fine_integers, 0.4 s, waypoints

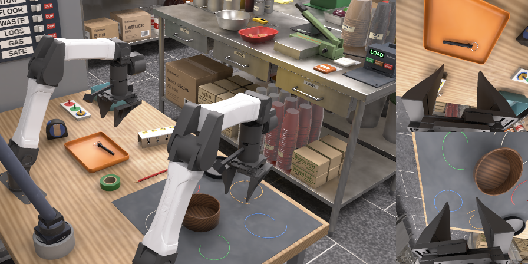R 394 -274 974, -7 -4 -100, -21 98 -3, 60. L 397 297 969, -1 3 -100, 3 100 3, 75. Camera -391 -854 1715, 63 59 -50, 70 -72 3
39413,-27384,97355,3259,-30465,527,6001,39668,29721,96948,-493,-31281,-533,7500

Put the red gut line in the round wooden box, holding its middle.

38467,-21363,96699,10208,-29285,87,4601,39668,29719,96948,-493,-31281,-532,7500
